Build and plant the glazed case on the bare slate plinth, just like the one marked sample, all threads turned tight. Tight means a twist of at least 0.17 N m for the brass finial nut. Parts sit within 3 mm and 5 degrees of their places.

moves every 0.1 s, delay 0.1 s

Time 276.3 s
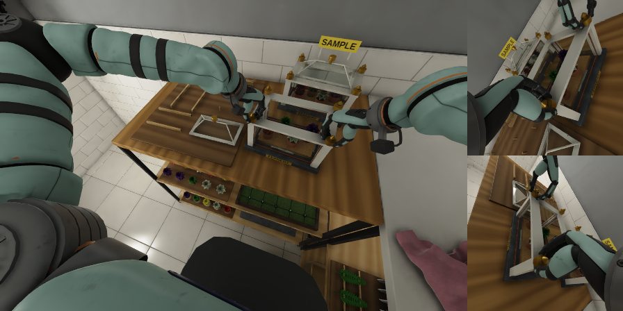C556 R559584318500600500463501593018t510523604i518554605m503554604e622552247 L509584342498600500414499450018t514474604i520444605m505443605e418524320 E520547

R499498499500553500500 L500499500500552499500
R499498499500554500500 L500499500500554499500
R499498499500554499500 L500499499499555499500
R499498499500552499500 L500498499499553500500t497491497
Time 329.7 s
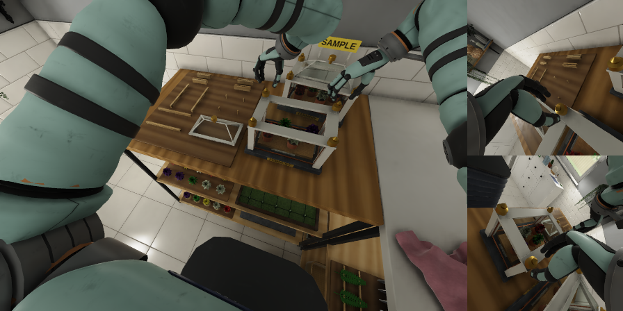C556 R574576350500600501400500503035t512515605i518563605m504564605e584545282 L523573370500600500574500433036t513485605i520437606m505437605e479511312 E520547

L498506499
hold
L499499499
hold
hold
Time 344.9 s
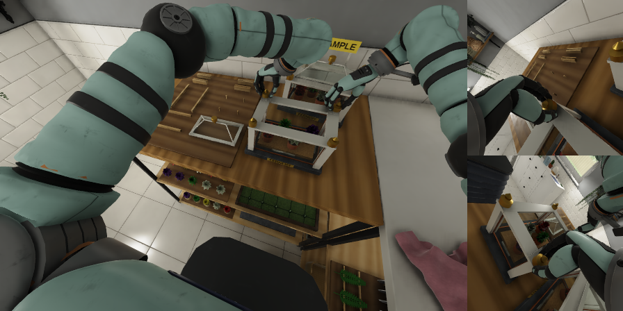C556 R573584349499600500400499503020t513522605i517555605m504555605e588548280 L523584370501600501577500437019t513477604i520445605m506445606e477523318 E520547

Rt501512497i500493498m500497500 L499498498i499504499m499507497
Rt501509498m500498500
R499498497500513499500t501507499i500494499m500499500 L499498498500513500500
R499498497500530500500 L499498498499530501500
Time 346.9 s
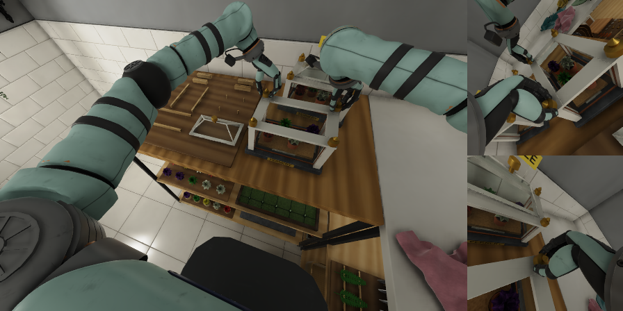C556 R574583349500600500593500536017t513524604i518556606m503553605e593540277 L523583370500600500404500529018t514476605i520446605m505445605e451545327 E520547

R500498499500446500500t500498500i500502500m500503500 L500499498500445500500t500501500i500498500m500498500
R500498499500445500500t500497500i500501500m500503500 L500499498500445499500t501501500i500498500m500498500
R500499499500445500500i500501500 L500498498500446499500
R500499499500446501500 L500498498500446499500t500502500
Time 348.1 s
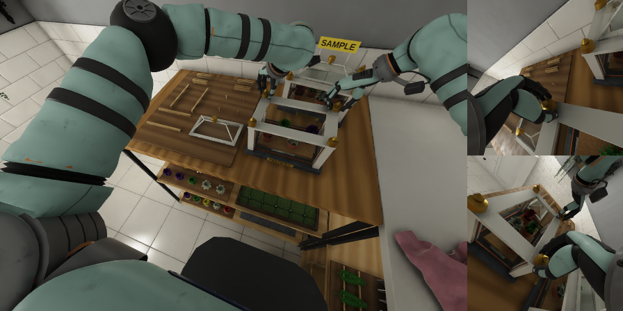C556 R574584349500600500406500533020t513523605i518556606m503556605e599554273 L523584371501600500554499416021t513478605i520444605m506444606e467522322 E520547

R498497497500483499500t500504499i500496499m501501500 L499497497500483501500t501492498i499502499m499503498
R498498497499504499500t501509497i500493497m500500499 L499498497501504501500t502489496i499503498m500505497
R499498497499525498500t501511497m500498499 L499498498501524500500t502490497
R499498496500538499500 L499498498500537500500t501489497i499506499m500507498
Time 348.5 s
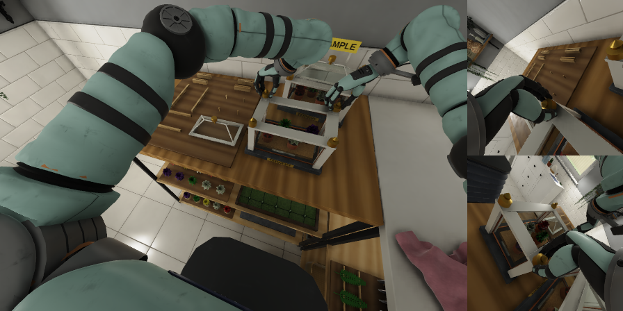C556 R573584350499600500400499508019t513523605i518555605m504555605e590549279 L523584370500600500574500433018t513476605i520446605m505444605e475523319 E520547

R499498497501545500500t502511497i499492498m500498499 L499498498499546500500
R499498498501551500500 L498498498499551500500
R498498498501554500500t504510497 L498498498500553500500e452513510
R499498498501554501500m500498500 L499498498500554499500
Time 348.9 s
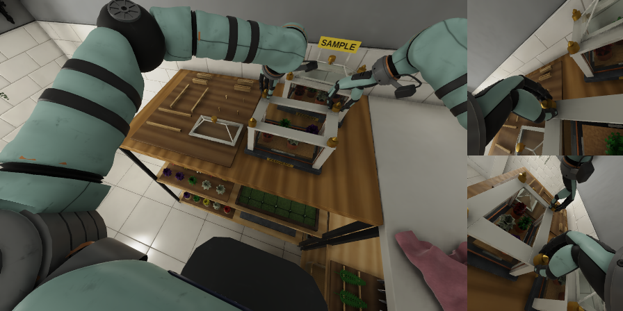C556 R574584349501600499427501568017t510525604i518555605m503554604e607556266 L523584370499600500516500401017t514475604i520446605m505445605e456523324 E520547

R499498498501554501500 L499498499499555499500
R499498498501555500500 L498499499499555499500
R499498498501555500500 L498498499500554499500
R499498498500555500500t505509498m500497499 L499498499500554499500
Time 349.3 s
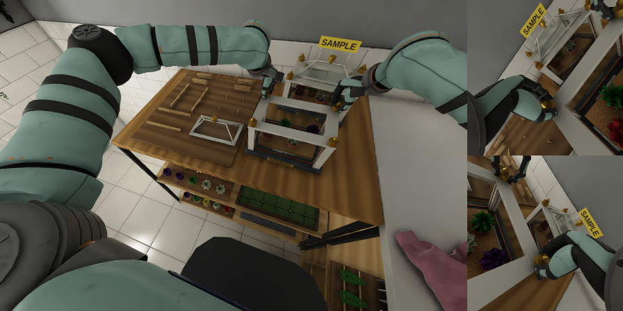C556 R574584349500600499501501600016t511525604i518555605m503554605e612550262 L523584370499600500438499422016t514475604i520447605m505445605e439531326 E520547

R499497499500555500500 L499498499499554499500
R499497499500554499500 L499498499499554499500t498489497m500505498
R499497499500553498500 L500498499499554499500
R499497499500551498500t503508498m500498499 L500498499500551499500t497490497i500504498
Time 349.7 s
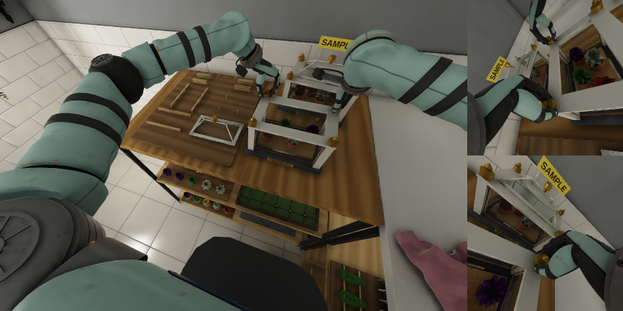C556 R574584349499600499575502567016t513525604i518556605m503553605e601543272 L523583370499600500400499493017t515475605i520447606m505445605e441543327 E520547

R499497499501520498500t501504499i500496499m500499500 L500498499500520499500t499496499i500502499m500502499
R500497499501477499500t499500500i500501500m500501500 L501498498500476500500t500501500i499500500m499500500
R500497498500453500500t500499500 L500498498500452501500t500501500i499499500m500499500
R500498498500447500500t500498500i500501500m500502500 L500498498500446500500t500501500i499498500m500498500
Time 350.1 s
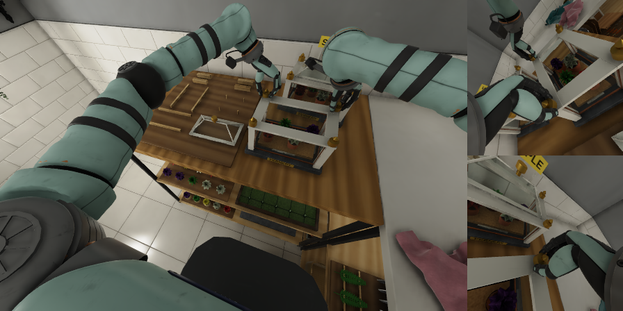C556 R573584349500600500588500547018t513525604i518557605m503554605e596540276 L523583370500600501401499517018t515476605i520446605m506445605e446545327 E520547

R500499499500446500500t500497500i500501500m500503500 L500499499500446499500t500502500i500498500m500498500
R500499500500446500500 L500499499500446498500t500503500i500497500m500497500
R500498499500445500500 L500498498500445498500m500498500
R501498499500446501500 L500498498500445499500i500497500
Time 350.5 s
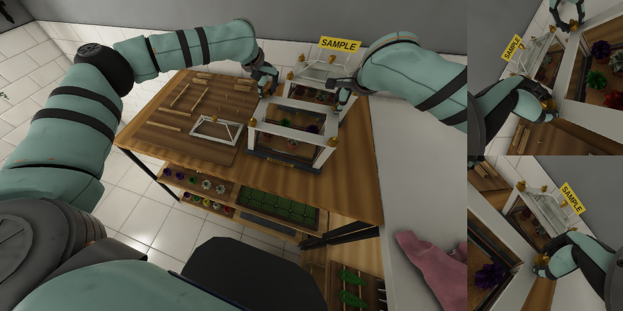C556 R573584349501600499526501597023t513522604i518559606m503557605e609549265 L523584370499600500420500439023t514479605i519443605m505442605e437535327 E520547

R501499499500446501500t500499500 L501499499500446500500t499501500i500499500e537478498
R500499500500446501500 L500499500500445500500t499500500
R500499500500446501500 L499498500500445500500
R499499500500446501500t500501500i500498499 L499498499501445501500t499498500i500502500m500501500
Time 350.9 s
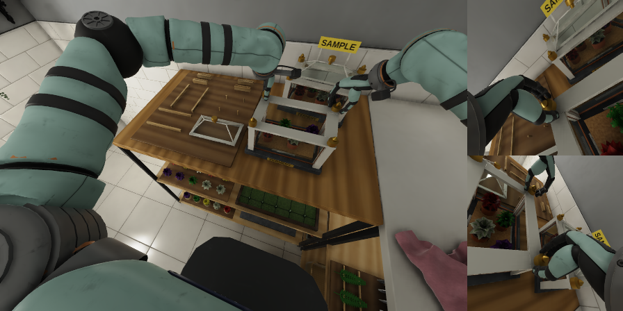C556 R574584349501600499446501584024t512521604i518559606m503558605e610555263 L523584370501600499491499400027t514480605i520441605m505441605e449525326 E520547

R498498499500450500500t500504500i500494499m501496500 L499498499501449502500t499494500i500505500m500505500
R498498499500455500500i500495500 L499498499500455501500i500505500
R498498499500461499500t500501500m500496500 L500497498500461500500t500499500i500505500m500505500
R498498498500478499500t500502500i499500500m500501500 L499498498500477501500t501496498i500501499m500501499
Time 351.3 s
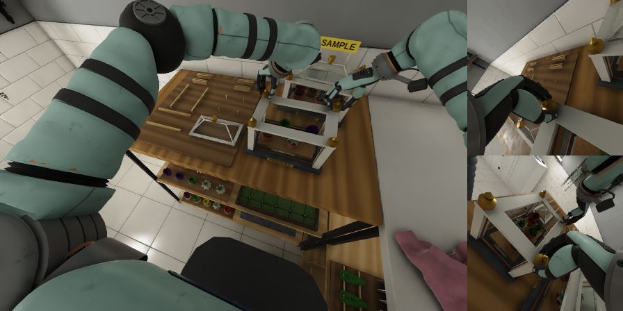C556 R574584350499600500403499523020t513523604i518556605m504555605e596552275 L523584371501600500563499422020t512478605i520445606m505444606e470523321 E520547

R498498497500493498500t501506499i499497499m500501500 L499498497t501492498i500502499m500503498
R498498496500499498500t501510497i500495498m500499499 Lt501488497i500503499m500504498
Rt501510497i500494498 Lt501490497
Rt501511497i500493498m500497499 Lt500491498i499506499m499506498
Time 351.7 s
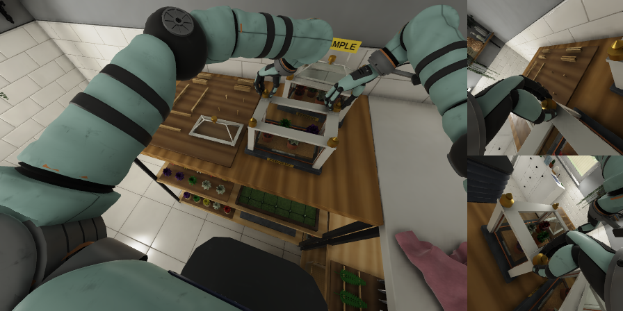C556 R573584349500600500400500503019t513524604i517556605m504555605e588548280 L523584370500600500577500437018t513475604i520445605m506444605e477524318 E520547

R498497497500504500500 L498498498500504500500i499506498m499507497
R498497497500520500500t501508498i500494499 L498498498500519500500
R498498497500535499500i500495499m500499500 L499498498500534500500m500506498
R499498497500543500500 L499498498500544499500
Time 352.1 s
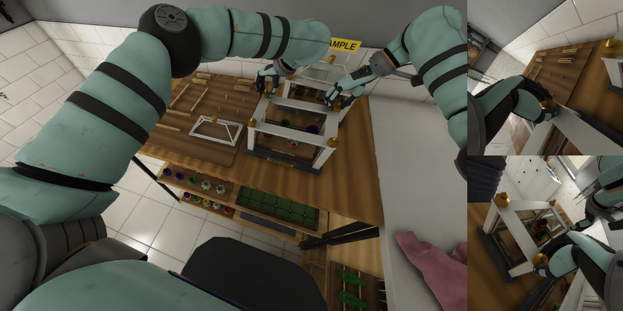C556 R573584349500600500401500516017t512524604i518555605m503553604e594551276 L523584370500600500568500427017t513475604i520447605m505445605e473523319 E520547

R499498497501550501500t503509498i499495498 L498498498500550499500
R498498498501553500500t503510498i499494499 L498498498500553500500e452510510
R498498498501554500500t504510497i499493498 L498498498500554500500
R499498498501554501500 L498498498499554499500
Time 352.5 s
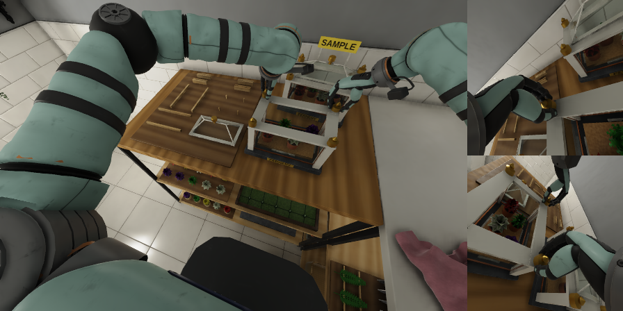C556 R573584349501600499438501578017t511524604i518555605m503554605e609554264 L523584370499600500501500400017t513475604i520447605m505445605e452524325 E520547

R499498498501554501500m500498499 L498499499499554499500
R498498498501554500500 L498499499500554499500
R498498499501554500500 L498498499500554499500
R499498499500555500500 L499498500500554499500
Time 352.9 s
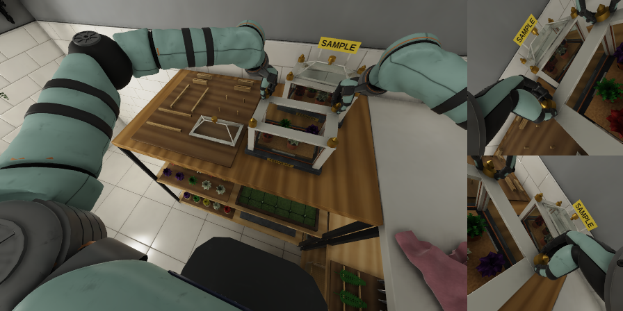C556 R573584349500600499515501599017t511526604i517556605m503555605e611548263 L523584370499600500427499432017t513475605i520447605m505445605e437533327 E520547

R499497499500555499500 L499499500499554499500
R499497499500554499500 L500498499499554500500t499490497i499504499
R499497499500553499500 L500498499499553500500
R500497499500532498500t501504499i500495499m500498500 L500498499499532499500t498494498i500502499m500502499
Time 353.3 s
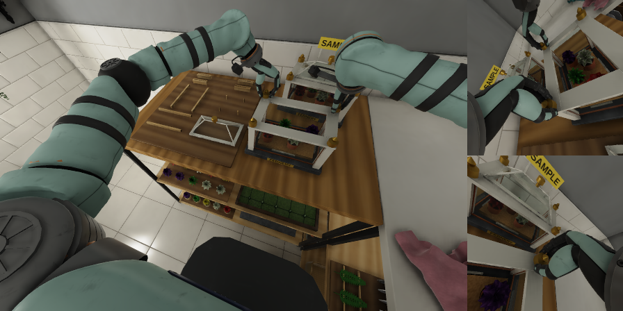C556 R573584349499600500583501555017t512526603i518557605m503554604e598540274 L523584370499600501400499507017t514475605i520447605m505445605e444544328 E520547

R500497499500489499500t500501500i500499500m500499500 L501499498500489499500t499500500i500501500m500501500
R500497498500458500500t500499500i500501500m500501500 L501498498500457500500t499501500i500499500m500499500e460492501
R500498498500448500500t500499500i500502500m500502500 L500498498500447500500t500501500m500498500
R500498499500446500500t500498500m500502500 L500499498500445499500t500502500i500498500m500498500
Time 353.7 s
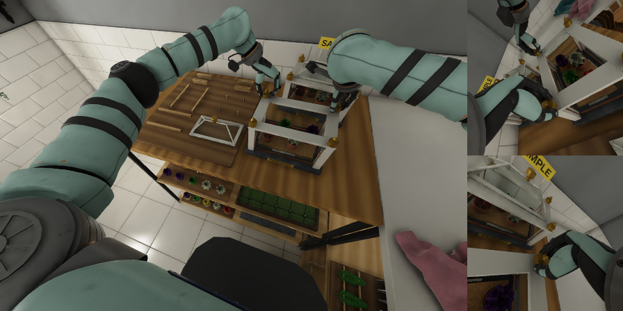C556 R573584349499600500581501559019t512525604i518558606m503555605e599541274 L523584370499600501400499504019t514477605i520446605m506444605e443544328 E520547

R500499499500445500500 L500499498500445499500t501502500i500498500m500497500
R500499499500446500500 L500498498499446499500t501502500m500498500
R501499499500446501500m500500499 L500498498500446499500t500502500m500499500
R501499499500446501500 L501499499501445499500t499501500i500499500
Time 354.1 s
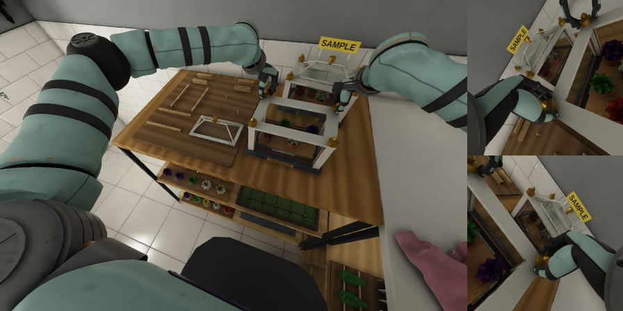C556 R573584349501600499511501599022t512523604i518559605m503557605e611549264 L523584370499600500430499429024t514479605i520443605m506441605e438531327 E520547

R501498500500446501500 L500499500501445500500
R500498500500446501500 L499498500500445500500e551484494
R499499500500446501500 L500498499500445501500
R499499499500448500500t501503501i500494500m501497501 L500498499501447501500t499494500i500504500m500505500
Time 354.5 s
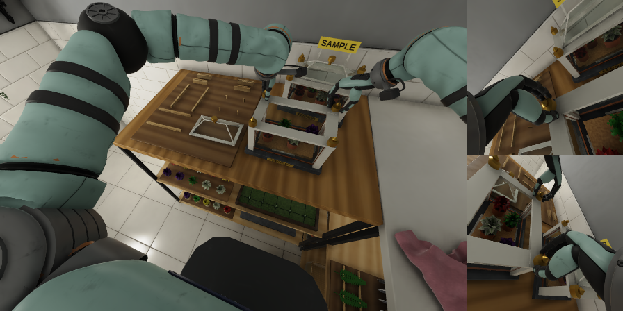C556 R574584349501600499434501575022t512523604i518559605m503557604e609554265 L523584370501600499505499400026t513480605i520442605m506441605e453522325 E520547

R498498499500453500500t500498501 L499498499501452501500m500501500
R498498499500458500500i500494500 L498498498500458501500t500494500i500505500
R497498498500473499500t500502499i500498499m500501500 L499498498500472501500t501497499i499500500m500501499
Rt501507498i500495498m500500499 Lt501494498i499502499m500504499
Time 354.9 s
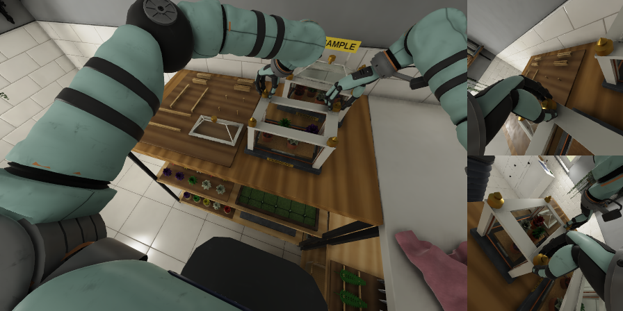C556 R573584350499600501401499512021t513522605i518556606m504555605e592550278 L523584370501600500571499429020t512476605i521445605m506442606e474522319 E520547

R499498497499512498500t501512497i500494498m500499499 L499498498501512500500t502490497i499503499m499506498
R499498497500531499500t501512497i500493498m500498499 L499498498501531500500t501492498
R499498497500542499500 L498498498500542500500t501491498i499504499
R499498497500548500500 L498498498500548500500
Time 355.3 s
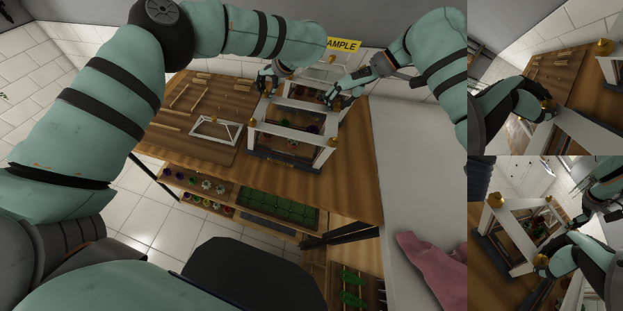C556 R573584349500600500403500526018t511524604i518554605m504554604e597552274 L523584370500600500561500420017t514475604i520446605m505444605e470521320 E520547

R499498498501553500500t504510498i499492498m500498500 L498498498500552500500t499491497i499505498m501506498
R498498498501554500500 L498498499499554500500m501506499
R498498498501554501500t505509498 L498498499499555500500t498491497e456518506
R499498498501554501500 L498498499500555499500
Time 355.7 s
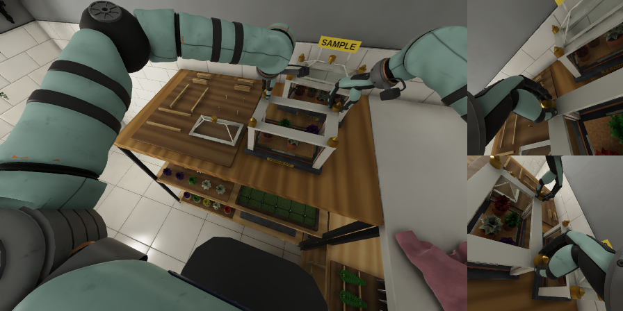C556 R573584349501600499449501586017t510525604i518555605m504554605e611553263 L523584370499600500487500401017t514474604i520446605m505444605e449524325 E520547

R499498498501555500500 L498498499500554499500
R498498498501555500500 L498498499500554499500
R498498498501555500500 L499498500500554499500
R499498498500555499500 L499498500499554499500
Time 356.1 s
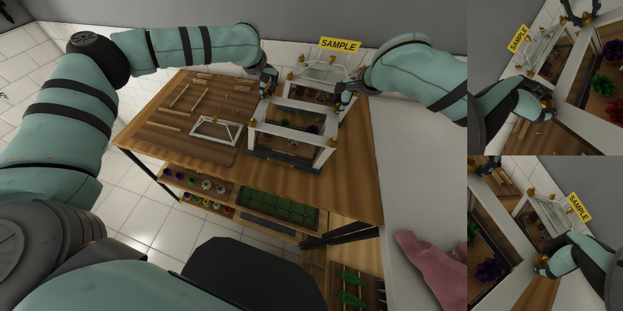C556 R574584349499600499539501592017t512525604i518556606m503554605e607544267 L523584370498600500413499451017t514475604i520446604m506445606e437537327 E520547

R499498499500554499500 L500498500499554499500
R499498499500553499500 L500498499499554499500t497490497i500504500
R499497499500542498500t502506499i499493498 L500498499500543499500t497493498i500503500m500503499
R499498498500503498500t501502500i499498500m500499500 L501498499500502499500t499498500i500501500m500501500
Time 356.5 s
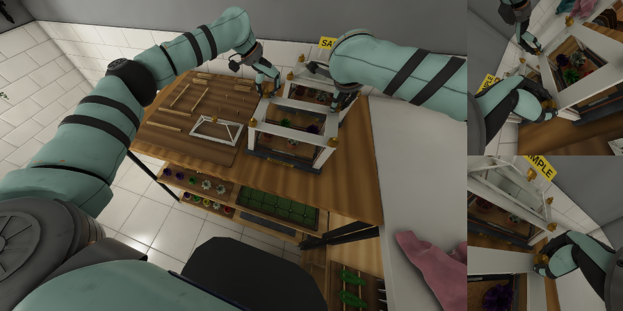C556 R574584349499600500590501543017t513525604i518557606m503554605e595538276 L523584370499600500402499521017t514475604i520446605m506445606e448544328 E520547

R500498497500465499500t501500500i499500500m500501500 L501498498500464500500t500501500i499500499m500499500
R500498498500449500500t500499500i500501500m500502500 L500498498500449500500t500501500i499499499m500498500
R500498499500446500500t499497500i500501500m500502500 L500499498500445500500t500501500i500498500m500498500
R500499500501445500500t499497500i500501500m500503500 L500499499500445499500t500501500i500498500m500498500
